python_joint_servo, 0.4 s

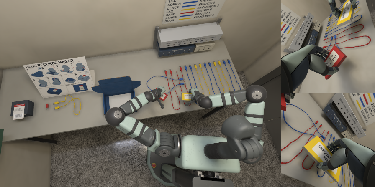R joints 123 4 66 121 69 17 22, 432 -1 988, 0 1 -100, 100 7 0, 53, tips 13 5 105, 17 70 105, 3 70 105, -10 70 102. L joints 148 61 24 133 30 8 -64, 427 215 989, 3 -2 -100, -83 56 -3, 50, tips 14 -12 105, 17 -75 107, 3 -74 106, -10 -70 102. Torso joints 763. Base. Camera 16 325 2084, 35 3 -94, 7 -100 0
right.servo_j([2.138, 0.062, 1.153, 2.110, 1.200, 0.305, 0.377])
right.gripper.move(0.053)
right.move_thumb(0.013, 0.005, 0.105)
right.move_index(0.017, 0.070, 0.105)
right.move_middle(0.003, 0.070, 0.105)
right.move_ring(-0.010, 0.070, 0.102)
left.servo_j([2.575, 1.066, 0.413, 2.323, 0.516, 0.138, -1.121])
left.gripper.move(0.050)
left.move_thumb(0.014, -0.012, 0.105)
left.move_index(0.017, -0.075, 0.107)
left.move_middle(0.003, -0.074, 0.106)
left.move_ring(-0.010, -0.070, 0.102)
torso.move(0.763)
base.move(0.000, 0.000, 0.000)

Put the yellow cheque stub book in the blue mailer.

right.servo_j([2.138, 0.056, 1.154, 2.106, 1.201, 0.303, 0.379])
right.gripper.move(0.038)
right.move_thumb(0.013, 0.028, 0.102)
right.move_index(0.018, 0.057, 0.104)
right.move_middle(0.003, 0.064, 0.104)
right.move_ring(-0.011, 0.066, 0.102)
left.servo_j([2.578, 1.070, 0.410, 2.323, 0.518, 0.137, -1.123])
left.gripper.move(0.035)
left.move_thumb(0.013, -0.030, 0.101)
left.move_index(0.017, -0.071, 0.108)
left.move_middle(0.004, -0.059, 0.103)
left.move_ring(-0.010, -0.071, 0.102)
base.move(-0.008, 0.058, 0.039)
